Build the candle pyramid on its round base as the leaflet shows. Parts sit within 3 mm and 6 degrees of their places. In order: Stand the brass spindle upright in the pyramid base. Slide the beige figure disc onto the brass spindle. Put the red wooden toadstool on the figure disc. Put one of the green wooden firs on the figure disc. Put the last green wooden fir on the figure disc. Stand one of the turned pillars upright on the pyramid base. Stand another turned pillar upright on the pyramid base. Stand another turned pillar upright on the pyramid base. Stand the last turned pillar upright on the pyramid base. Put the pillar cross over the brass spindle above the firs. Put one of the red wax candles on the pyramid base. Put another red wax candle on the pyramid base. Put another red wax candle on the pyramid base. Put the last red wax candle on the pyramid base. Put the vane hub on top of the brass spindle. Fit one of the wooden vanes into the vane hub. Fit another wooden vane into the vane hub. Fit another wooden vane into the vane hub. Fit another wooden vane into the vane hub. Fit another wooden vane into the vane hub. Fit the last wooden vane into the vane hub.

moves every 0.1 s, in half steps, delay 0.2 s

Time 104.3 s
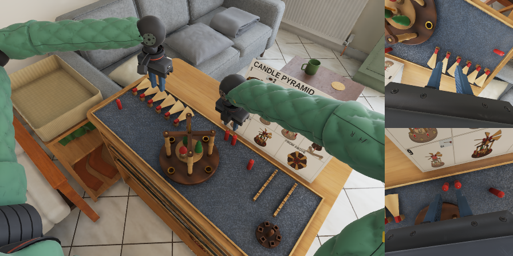C552 R539676390513598514574500433030e574567275 L471649413500600499417501556027e346605404

R500508496502500499500 L493496505
hold
L499496498502500499500
hold
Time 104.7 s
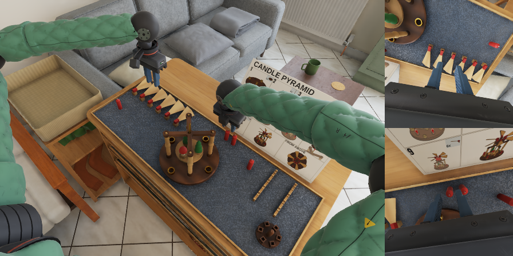C552 R539682392514598515575500434030e573569278 L467648418500600500420500560027e342607403

R501500497
R502510499
R502522499
R499536498
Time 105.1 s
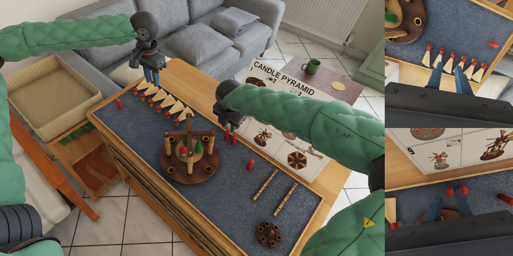C552 R539682392514598515575500434030e573569278 L466648419500600500420500560027e342607403

R499540496
R499534496
R499520498
R501510497
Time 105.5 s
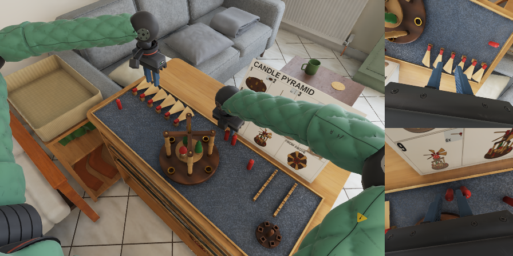C552 R539690392514598515575500434030e574572281 L467649419500600500420500560027e342607403

R501504497502500499470
hold
hold
hold
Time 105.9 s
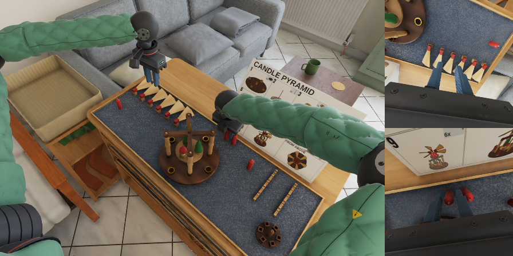C552 R539693392514598516575500434028e574574282 L467648419500600500420500560027e342607403

R501494497
R501482497
R499464496e496496500
R495436493e495484491
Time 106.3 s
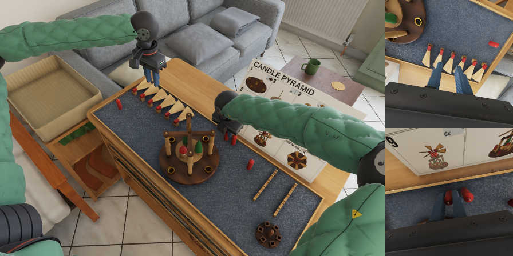C552 R539693392514598516575500434016e574573282 L467649419500600500420500560027e342607403

R490410491e495474481
R485390489e493466475
R481384484e490464474
R478380481e489462472
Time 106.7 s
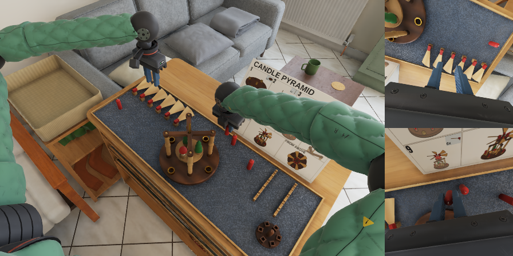C552 R538678391514598516575500434016e572565275 L467648419500600500420500560027e342607403

R474382478e487464473
R472384477e484464474
R467382474e481464473
R463388469e480466476
